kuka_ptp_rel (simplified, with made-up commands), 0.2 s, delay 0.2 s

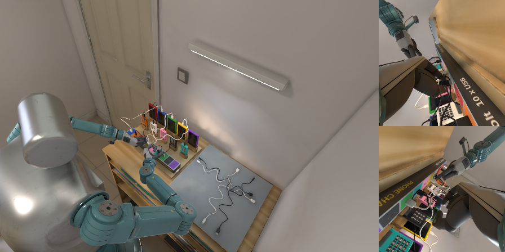R joints 59 33 -93 111 -33 -44 10, 518 -8 933, 97 0 -22, 0 100 0, 11, tips 17 28 107, 18 65 108, 6 43 74. L joints 45 52 -72 103 20 -4 -33, 529 140 871, 87 -14 -48, 12 99 -7, 1, tips 10 -36 123, 17 -60 126, 6 -45 63. Torso joints 319. Base. Camera 29 -522 1843, 58 39 -71, 63 -77 9

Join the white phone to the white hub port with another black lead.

R: GRIP(11.2)
L: PTP_REL {A1 -0.81, A2 0.11, A3 0.50, A4 -1.23, A5 0.42, A6 3.29, A7 0.56}
L: GRIP(0.0)
